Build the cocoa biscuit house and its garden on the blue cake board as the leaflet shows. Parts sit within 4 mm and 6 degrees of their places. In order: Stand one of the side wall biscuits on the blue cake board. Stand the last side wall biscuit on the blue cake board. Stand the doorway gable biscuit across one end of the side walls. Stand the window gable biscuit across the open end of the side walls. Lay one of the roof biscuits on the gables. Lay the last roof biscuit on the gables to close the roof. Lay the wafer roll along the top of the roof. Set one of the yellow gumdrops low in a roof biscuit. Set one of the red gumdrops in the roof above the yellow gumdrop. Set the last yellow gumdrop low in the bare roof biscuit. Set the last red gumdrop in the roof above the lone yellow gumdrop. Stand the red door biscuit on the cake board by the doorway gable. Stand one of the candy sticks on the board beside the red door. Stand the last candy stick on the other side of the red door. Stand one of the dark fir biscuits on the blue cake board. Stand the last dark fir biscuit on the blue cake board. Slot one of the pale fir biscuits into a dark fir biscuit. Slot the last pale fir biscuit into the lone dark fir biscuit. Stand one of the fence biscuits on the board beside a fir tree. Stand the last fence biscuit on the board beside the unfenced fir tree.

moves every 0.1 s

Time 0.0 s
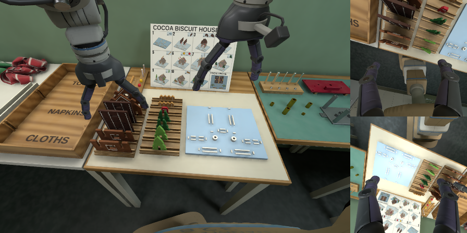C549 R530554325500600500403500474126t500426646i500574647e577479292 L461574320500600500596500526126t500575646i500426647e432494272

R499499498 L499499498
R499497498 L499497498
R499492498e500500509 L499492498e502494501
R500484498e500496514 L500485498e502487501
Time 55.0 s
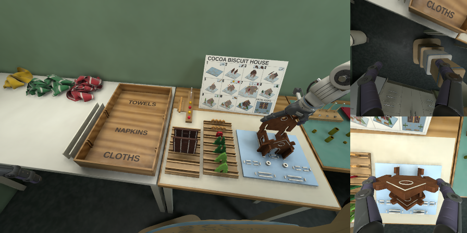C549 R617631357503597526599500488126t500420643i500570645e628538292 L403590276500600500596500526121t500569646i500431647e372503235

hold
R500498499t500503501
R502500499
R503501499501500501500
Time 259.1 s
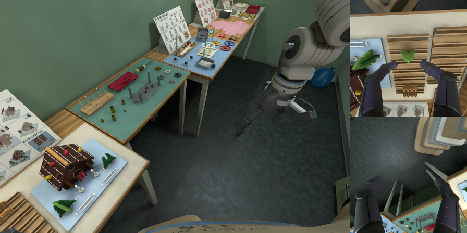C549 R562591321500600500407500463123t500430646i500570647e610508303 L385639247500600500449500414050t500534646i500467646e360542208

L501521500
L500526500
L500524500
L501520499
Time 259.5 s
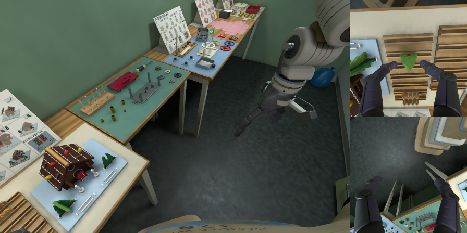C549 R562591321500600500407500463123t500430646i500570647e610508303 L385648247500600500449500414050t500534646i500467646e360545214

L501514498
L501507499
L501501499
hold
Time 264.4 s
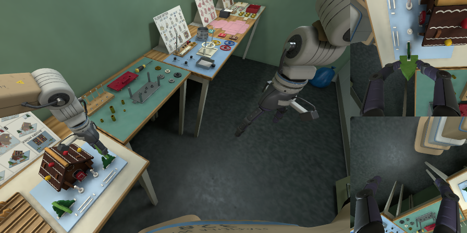C549 R562591320500600500407500463123t500430646i500570647e610508302 L426634324501600500414501551030t500523646i500477646e404536281

L499504498
L499504498
L499504498
L500504498
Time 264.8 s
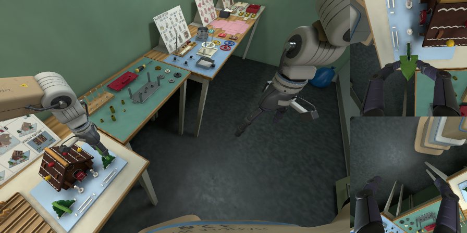C549 R562591320500600500407500463123t500430646i500570647e610508302 L426636323501600500414501551030t500523646i500477646e405538281

L500504498
L499505498
L499505498
L500504498
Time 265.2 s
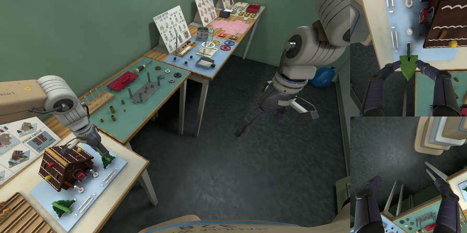C549 R562591320500600500407500463123t500430646i500570647e610508302 L426639323501600500414501551030t500523646i500477646e405540281

L500504499
L499504499
L499504498
L499504498
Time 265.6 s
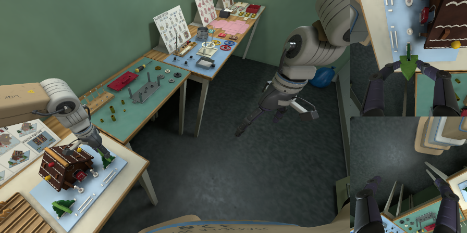C549 R562591320500600500407500463123t500430646i500570647e610508302 L426641323501600500414501551030t500523646i500477646e406541282

L500504498
L500504498
L499504498
L499504499
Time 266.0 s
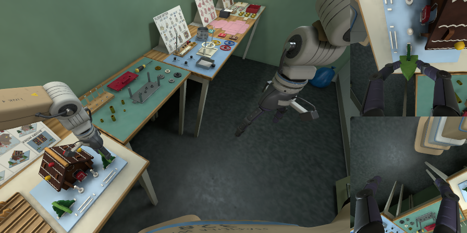C549 R562591320500600500407500463123t500430646i500570647e610508302 L426643323501600500414501551030t500523646i500477646e406543282

L499504499
L499504498
L499504498
L499504498
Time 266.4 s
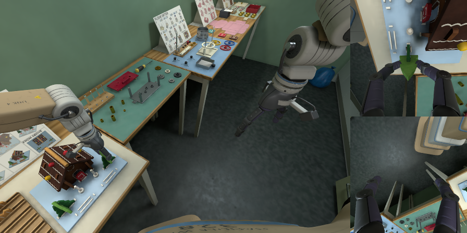C549 R562591320500600500407500463123t500430646i500570647e610508302 L426645324501600500414501551030t500523646i500477646e407545282

L499504498
L500504498
L500504498
L500504498
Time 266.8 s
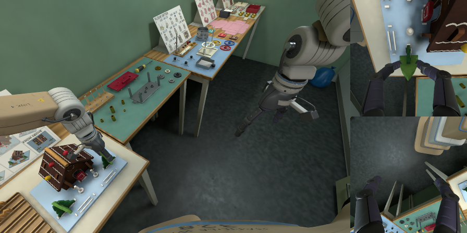C549 R562591320500600500407500463123t500430646i500570647e610508302 L426648323501600500414501551030t500523646i500477646e407546282

L499505498
L499505498
L500504499
L500503499
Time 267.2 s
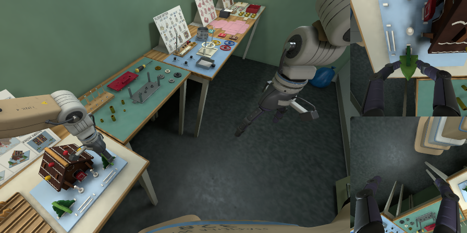C549 R562591320500600500407500463123t500430646i500570647e610508302 L426650324501600500414501551030t500523646i500477646e408548282

L499504498
L499504498
L499504498
L499502498
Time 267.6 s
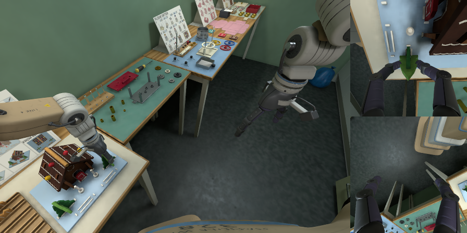C549 R562591320500600500407500463123t500430646i500570647e610508302 L426653323501600500414501551030t500523646i500477646e409550282

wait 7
Lt500494498i500509497
L500498498t500498499i500503499
Lt500501500i500499500
Lt500503500i500497500
Lt500505500i500495500
Lt500510500i500490500
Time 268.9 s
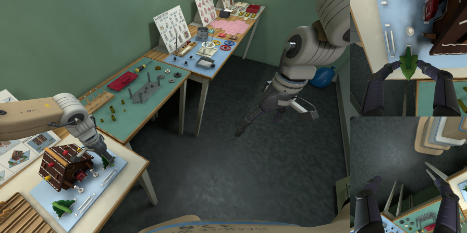C549 R562591320500600500407500463123t500430646i500570647e610508302 L426652323501600500414501551037t500527646i500474646e409550282

Lt500507500i500493500
hold
hold
hold
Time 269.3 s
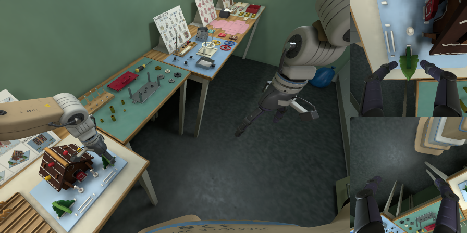C549 R562591320500600500407500463123t500430646i500570647e610508302 L426652323501600500414501551050t500534646i500467646e409550282

L499486498t500507500i500492500
L498472498t500518500i500481500
L494458496500496499500t500517500
L489449492499491499500
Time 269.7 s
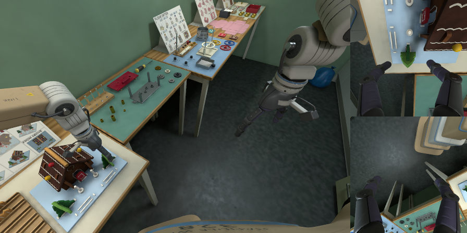C549 R562591320500600500407500463123t500430646i500570647e610508302 L425640323502600500412501548083t500551646i500451647e404543281

L479445486499485500500
L468450479499479500500
L458461473499474500500
L452474468499472500500e460485468
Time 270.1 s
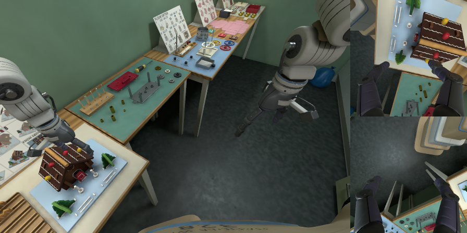C549 R562591320500600500407500463123t500430646i500570647e610508302 L413623316501600501403501523087t500552646i500448646e389531272

L448485465499471500500e462491465
L446494463498471500500
L447503464498472500500
L447508464499471500500
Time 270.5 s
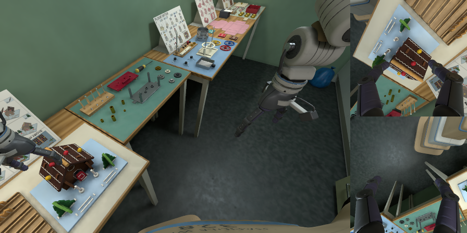C549 R562591320500600500407500463123t500430646i500570647e610508302 L392620302501600500402501481087t500552646i500448646e373530255

L448513464500471500500
L450516465500471501500
L451520465499471501500
L453523467499472501500
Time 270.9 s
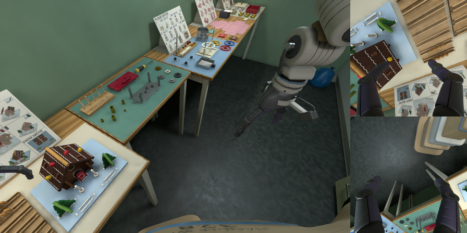C549 R562591320500600500407500463123t500430646i500570647e610508302 L368628286501600500421501438087t500552646i500448646e364535239

L454527467500473500500
L456530468500475501500e494512481
L461532472500481501500
L467532476500487501500
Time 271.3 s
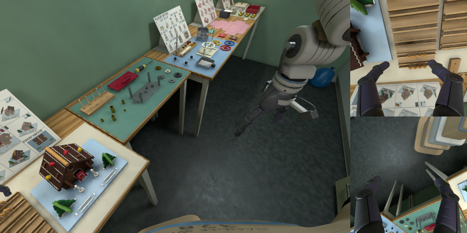C549 R562591321500600500407500463123t500430646i500570647e610508302 L350642273501600499445500416087t500552646i500448646e362540230

L479527484501494501500
L490520492501498501500
L497511496
hold
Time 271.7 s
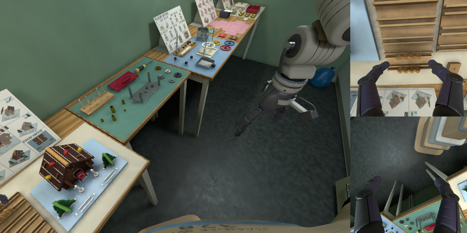C549 R562591321500600500407500463123t500430646i500570647e610508302 L345650270501600500448500414087t500552646i500448646e362545230

L501499499
hold
L501499499
L503506499
L504513500500499501500
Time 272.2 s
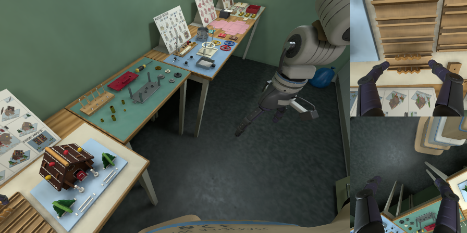C549 R562591321500600500407500463123t500430646i500570647e610508302 L345650270501600500448500414087t500552646i500448646e362546230

L503515500
L502514499
L501512499
L501509499
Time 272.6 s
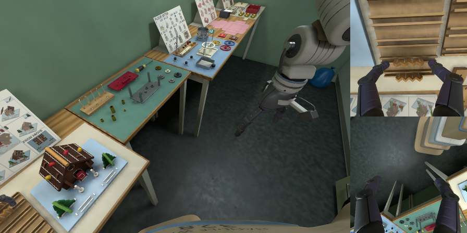C549 R562591321500600500407500463123t500430646i500570647e610508302 L346657270500600500449500414087t500552646i500448646e363550233

hold
hold
hold
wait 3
L502498500
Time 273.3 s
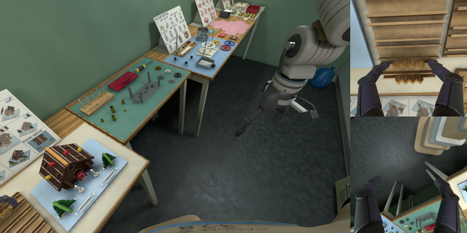C549 R562591321500600500407500463123t500430646i500570647e610508302 L346659270500600500449500414087t500552646i500448646e363551233

hold
L502498500
hold
hold
hold
